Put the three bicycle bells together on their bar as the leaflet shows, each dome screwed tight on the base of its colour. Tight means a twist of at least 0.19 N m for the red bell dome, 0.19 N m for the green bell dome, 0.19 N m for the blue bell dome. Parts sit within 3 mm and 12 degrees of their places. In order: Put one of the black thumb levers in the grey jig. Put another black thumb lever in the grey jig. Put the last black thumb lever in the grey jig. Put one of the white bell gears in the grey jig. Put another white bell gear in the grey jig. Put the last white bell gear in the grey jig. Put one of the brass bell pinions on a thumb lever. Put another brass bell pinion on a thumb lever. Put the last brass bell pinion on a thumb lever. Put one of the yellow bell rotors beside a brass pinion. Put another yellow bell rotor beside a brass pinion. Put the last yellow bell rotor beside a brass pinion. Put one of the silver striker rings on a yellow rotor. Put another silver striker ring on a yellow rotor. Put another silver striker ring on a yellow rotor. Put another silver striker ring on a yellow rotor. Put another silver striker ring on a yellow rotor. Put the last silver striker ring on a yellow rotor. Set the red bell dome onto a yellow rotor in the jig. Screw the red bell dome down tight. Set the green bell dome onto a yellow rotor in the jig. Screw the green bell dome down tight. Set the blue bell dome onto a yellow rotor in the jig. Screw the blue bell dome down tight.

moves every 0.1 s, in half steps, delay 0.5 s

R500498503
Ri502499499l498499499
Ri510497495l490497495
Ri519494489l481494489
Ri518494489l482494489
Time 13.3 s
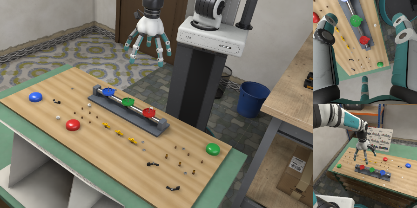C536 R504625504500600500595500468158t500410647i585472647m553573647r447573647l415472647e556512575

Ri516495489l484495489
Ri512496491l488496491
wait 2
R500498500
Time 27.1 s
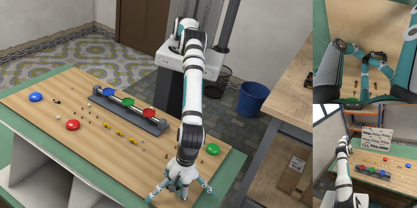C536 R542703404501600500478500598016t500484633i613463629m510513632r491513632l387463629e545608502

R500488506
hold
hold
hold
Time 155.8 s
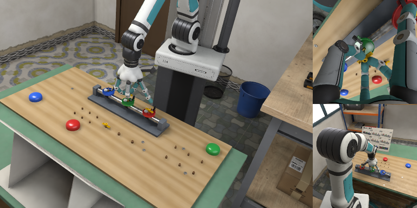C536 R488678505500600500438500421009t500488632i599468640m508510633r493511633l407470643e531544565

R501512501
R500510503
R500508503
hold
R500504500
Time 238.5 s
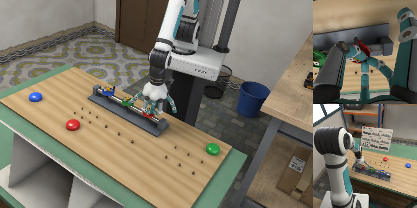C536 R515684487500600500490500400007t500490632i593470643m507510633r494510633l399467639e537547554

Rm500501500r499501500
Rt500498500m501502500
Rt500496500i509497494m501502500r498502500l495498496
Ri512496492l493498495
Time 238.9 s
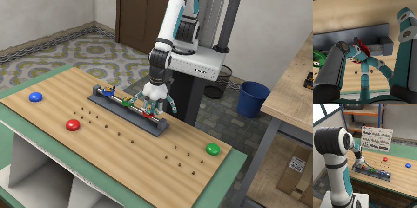C536 R515684487500600500490500400007t500490633i593470643m508510633r494510633l399467639e537547554

Ri512496492
R500494503t500499500i508497494l495498495
R500484503i506498495
R493468505499496499500i505498496
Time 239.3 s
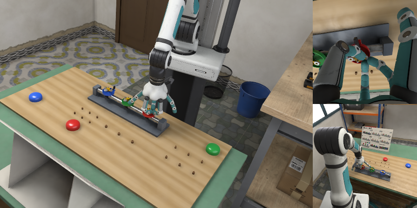C536 R515684487500600500490500400009t500488633i594469643m508511633r493510633l399467639e537547554

R476444505500490500500l497499497
R454428509500482500500i503499498l496499497
R427424515500472500500i502500498
R417434517500468500500
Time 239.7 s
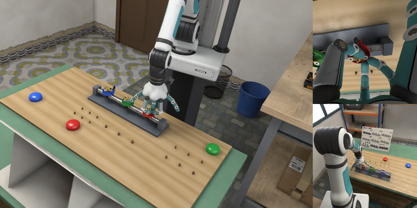C536 R515683487500600500490500400014t500485633i606465634m509512633r491512633l393465635e537547555

R434454513500474500500i501500499l496499497
R458474508501484501500l496499496
R480488504
Rl497499497
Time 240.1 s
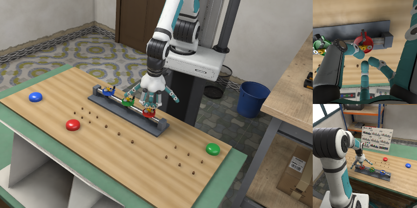C536 R509671488500600500500500400014t500485633i612463630m509512633r491512633l394465635e537544563

R500498503500500500500
hold
hold
Rt500498502i499500501m501501501r499501501l501500501
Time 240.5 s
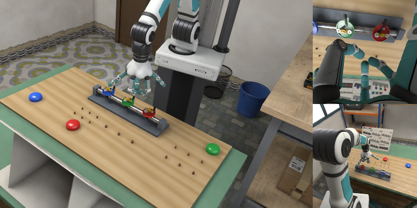C536 R496663490500600500517500401014t500485633i613463629m509512633r491512633l389464631e536543565

Rt500485510i494502505m508512509r491512509l506502505
Rt500462517i485505512m524533518r476533518l515505512
Rt500442514i478507515m534546514r466547514l522507515
Rt500443504i478507513m533545505r468545505l521507513
Rt500462497m524533496r476533496
Rt500482496
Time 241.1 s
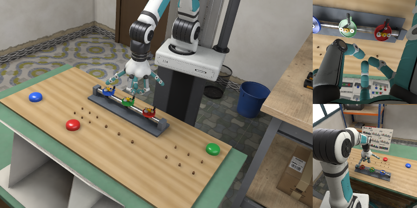C536 R496663491500600500517500401016t500484634i612463629m509513634r491513634l388463629e536543565

Rl503501501
Rr498502499
R499500501t500507500i497501500m499498500r502498500l503501500
R494500500500496500500t500511500i494502500m496495500r504495500l506502500
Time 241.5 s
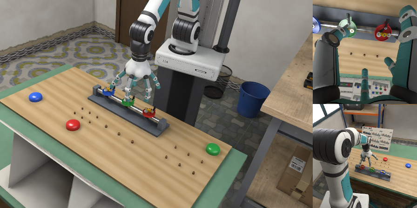C536 R496663491500600500517500401137t500421650i590471645m544561650r456561650l410471645e536543565

R487498496500490500500t500511500i491503500m494492500r506492500l509503500
R477498493500482500500t500508500i490503500m494492500r506492500l510503500
R467498489500474500500t500506500i490503500m494492500r506492500l510503500
R457500488500468500500t500505500i490503500m494492500r506492500l510503500
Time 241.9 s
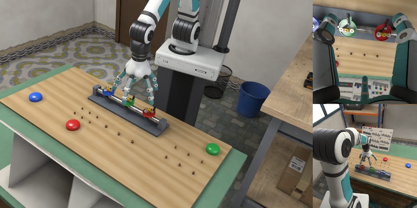C536 R496663491500600500517500401158t500411647i585472647m553573647r447573647l415472647e536543565

R450498484500464500500t500504500i490503500m494491500r506491500l510503500
R447498484500460500500t500504500i490504500m494491500r506491500l510503500
R445498483499458501500t500506500i489504500m494491500r506491500l510503500
R445498483497458500500t500507500i489504500m493491500r507491500l510503500
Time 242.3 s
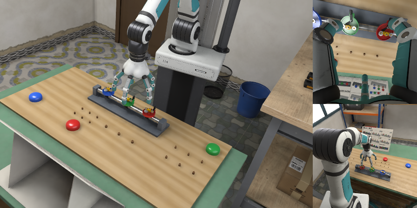C536 R493663489500600500527500404139t500424647i574476647m546563647r454563647l426476647e534544563

R447498484500460500500t500508500i489503500m493491500r507491500l510504500
R448498483500460500500t500508500i489503500m493491500r507491500l510504500
R447498481499458501500t500508500i489503500m493491500r507491500l511504500
R445498483499458501500t500508500i495502500m497496500r503496500l506502500
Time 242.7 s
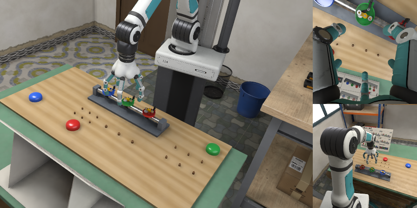C536 R482663485500600500552500415118t500430647i562480647m539553647r462553647l437479647e528547558

R445500483499460501500t500508500i495502500m497496500r503496500l505501500
R447500481499460501500t500509500m498497500r502497500l504501500
R448498483500458500500t500505500
R447500484500458500500t500506499l502501499
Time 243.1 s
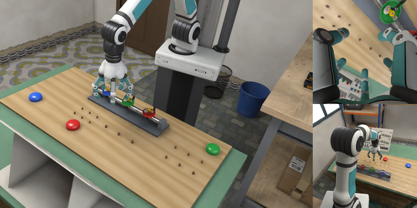C536 R470663481501600500576500435094t500440647i549484647m531542647r469542647l449484647e522551553

R447508484499460501500i495501499m497496499r503496499l505502499
R447522481499460501500i500500499m500500499r500500499l500500499
R447542481499460501500i501500500r499500500
R448564483499460501500t500501500m501501500l498499500
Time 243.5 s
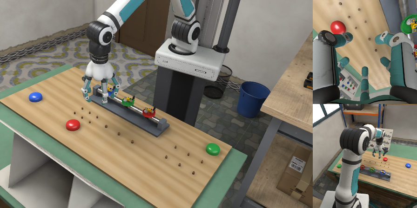C536 R459663477500600500592500461079t500450647i544486647m527538647r473538647l456486647e515556548

R453576484499462501500
R460576488499468501500
R470562491499476501500
R481542494499484501500
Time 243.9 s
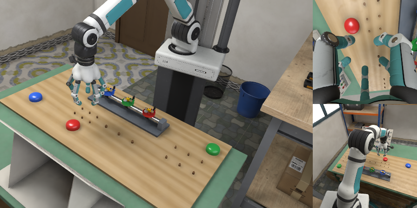C536 R447666473500600500600500491073t500454646i541486646m526535646r475535646l458487646e507564542

R490522496499492501500
R497508500
hold
R501498501500500500500
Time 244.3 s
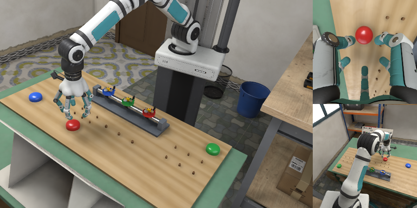C536 R437682470500600500599500517074t500455646i543486647m527536646r473536647l457486646e499575536

hold
hold
hold
hold
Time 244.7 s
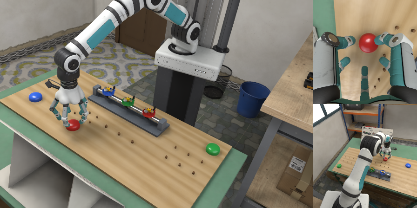C536 R435687469500600500598500522074t500455646i543486647m526536646r473536647l457486646e498578535

hold
R503498503
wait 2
R500500503
R499504507
R499512513
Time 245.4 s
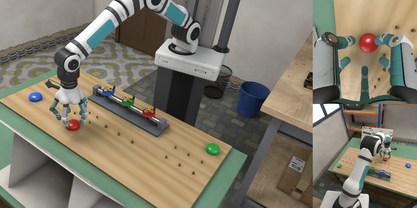C536 R435687469500600500598500522074t500455646i543486647m526536646r473536647l457486646e498578535

R499518516
R499526513
R499528510
R500526506
R501522501
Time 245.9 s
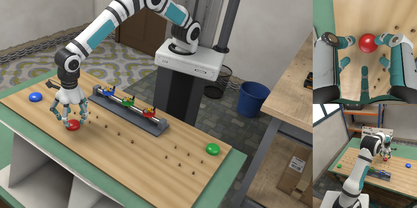C536 R435688470500600500598500522074t500455646i543486647m526536646r473536647l457486646e498578535

R501514501
R501508501
hold
hold
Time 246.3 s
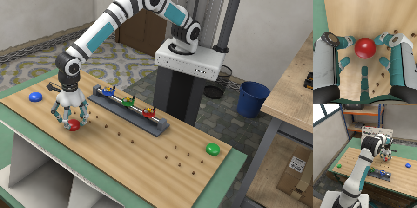C536 R435694472500600500598500522074t500455646i543486647m526536646r473536647l457486646e496579535

hold
Rt500503500i497501500m498498500r503497500l503501500
Rt500507500i493502500m496495500r505494500l506502500
Rt500510500i490503500m494492500r506492500l509503500
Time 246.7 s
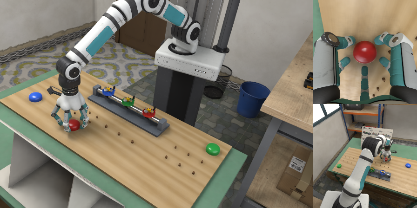C536 R435697472500600500598500522074t500455646i543486647m526536646r473536647l457486646e496581535

Rt500511500i489503500m493491500r507491500l510503500
Rt500505500i495502500m494492500r503496500l510503500
Rt500505500i495502500m497496500r503495500l504501500
Rt500502499i497501499m499498499r502497499l502501499
Rt500507497i490503496m494492496r507491496l509503496
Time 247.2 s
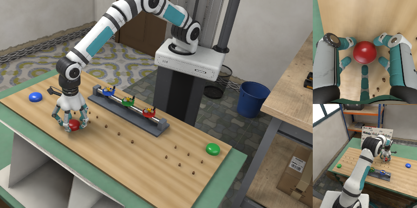C536 R435697472500600500598500522062t500462646i537488647m523532646r477531647l462488646e496581535

Rt500512495i483505493m490486493r511485492l516505493
Rt500513495i482506492m489484492r512484491l518506492
Rl517506493
hold
Rr511485492l516505493
hold
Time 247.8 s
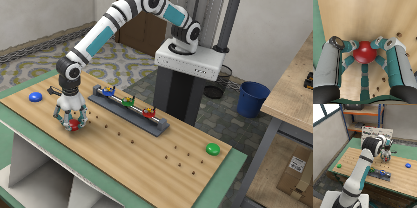C536 R435697472500600500598500522048t500468646i530490646m519526646r481526647l469490646e496581535

hold
R501488501
R506472503500498500500
R522448506500494500500
R539428511500490500500
R562416516500482500500
R583414522500476500500
R604428525500470500500
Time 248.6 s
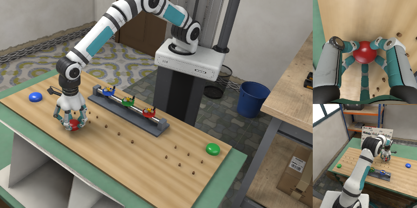C536 R435695472500600500597500522048t500468646i530490646m519526646r481526646l469490646e496579535

R617450529500468500500
R623474528501466499500
R623488528501464499500
R623496531501464499500
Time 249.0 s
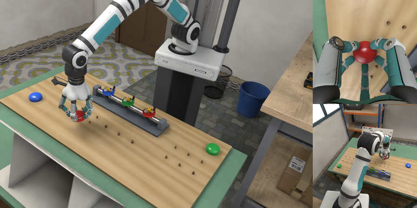C536 R445680474500600500595500532048t500468646i530490646m519526646r481526646l469490646e507565542

R623498531501466499500
R620500528501466499500
R615500529500466497500
R597504524500472497500
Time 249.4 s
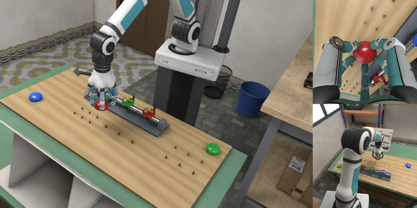C536 R470671480499600500584501554048t500468646i530490646m519526646r481526646l469490646e522552551

R579506520501478499500
R553508513500484500500
R532506510499490499500
R513502506
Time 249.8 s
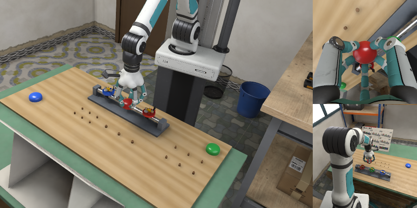C536 R496671485499600500567501574048t500468646i530490646m519526646r481526646l469490646e534546559

hold
hold
hold
hold
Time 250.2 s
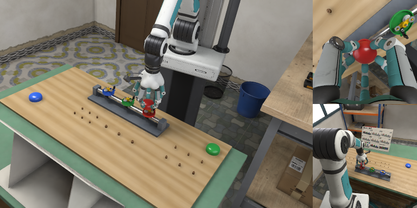C536 R511673489499600500555501583048t500468646i530490646m519526646r481526646l469490646e538544562

Ri483507492r510485492l517504493
hold
R497500503
hold
R499498501
hold
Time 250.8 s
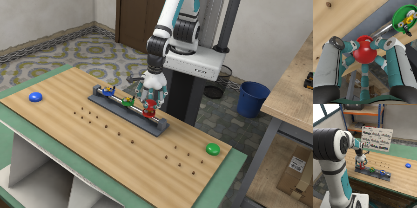C536 R512673489500600500555500584048t500468646i530490646m519526646r481526646l469490646e538544562

hold
R500504503
R499510501
R497516503
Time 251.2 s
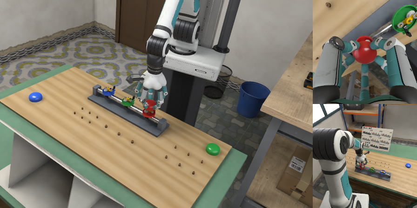C536 R512673489500600500555500584048t500468646i530490646m519526646r481526646l469489646e538544562

R497518503
R500516503
R500512503
R500508503
R499506501
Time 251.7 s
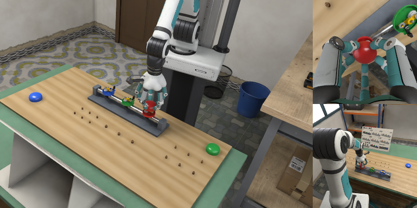C536 R512676489500600500555500584048t500468646i530490646m519526646r481526646l469489646e538544560

hold
R497500503
R497498503
R497498500
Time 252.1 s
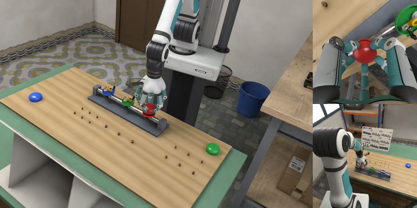C536 R512679489500600500555500584048t500468646i530490646m519526646r481526646l469489646e537545558

hold
R500498500
hold
R501500501
hold
R502500504
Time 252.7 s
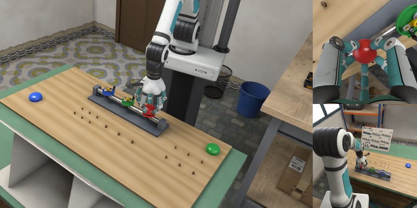C536 R512679489500600500555500584048t500468646i530490646m519526646r481526646l469490646e537545558

R500500506
R499500504r511486493l516506493
hold
R499502501
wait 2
R499502501500522500500
R499502501500550500500
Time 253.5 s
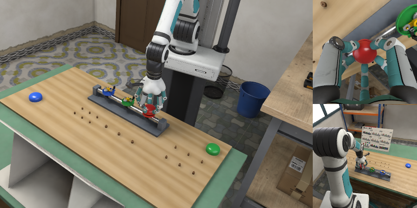C536 R512679489500600500555500584048t500468646i530490646m519526646r481526646l469490646e537545558

R500502503500576500500
R500502503500596500500
R499502501500606500500
R499502501500608500500
R499502501500608500500
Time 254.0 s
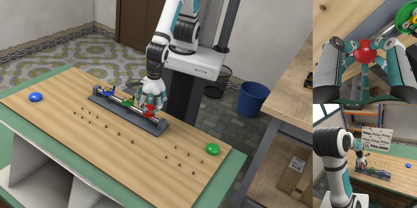C536 R512679489500600500568500573048t500468646i530490646m519526646r481526646l469490646e537545558

R499502501499608499500
R499502501499606499500m490485492r510485493l517504493
R499502501500606500500
R499502501501608499500
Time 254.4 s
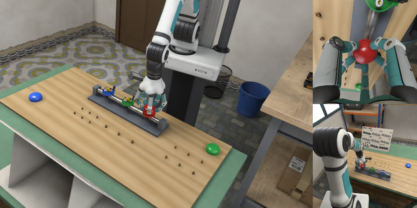C536 R512679489499600500600501509048t500468646i530490646m519526646r482526646l469490646e537545558

R499502501500608500500
R499502501500608500500
R499502501499608499500
R497502503499608499500
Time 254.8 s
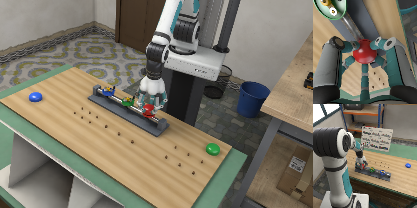C536 R512680489500600500577500436048t500468646i530490646m519526646r481526646l469490646e537545558

R497502503500608500500
R499502501500606500500
R500502503500606500500
R500502503499608499500
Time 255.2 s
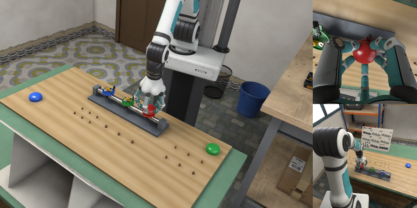C536 R512680489500600500509500400048t500468646i530490646m519526646r481526646l469490646e537546558

R497502503499608499500
R497502503500608500500
R500502503500608500500
R500502503500608500500
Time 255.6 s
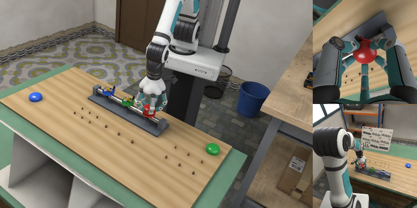C536 R512680489500600500436500423048t500468646i530490646m519526646r481526646l469490646e537546557

R500502503500608500500
R500502503500606500500
R500502503500606500500
R500502503500608500500
